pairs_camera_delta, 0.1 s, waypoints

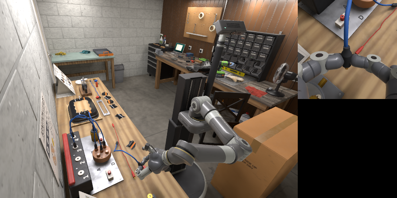R -43 339 777, -68 45 58, 40 -44 80, 8, tips 0 -18 157, 30 98 175, 0 14 160, -30 95 177. Base. Camera 867, 5 -87 -49

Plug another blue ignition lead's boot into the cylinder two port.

position x=-56 y=+2 z=+7 rotation rx=+0.7 ry=-7.8 rz=+1.3 grip=-8 thumb thumb_x=+0 thumb_y=+16 thumb_z=-9 middle middle_x=+0 middle_y=-29 middle_z=-20 ring ring_x=+0 ring_y=+0 ring_z=+0 | base forward=+0 left=+0 turn_left=+0.0
